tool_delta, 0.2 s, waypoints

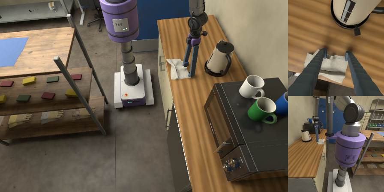R 297 1008 925, 4 100 1, 25 0 -97, 89. Camera 1933, -4 83 56, 100 5 0

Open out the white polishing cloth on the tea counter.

R498512504501500500500
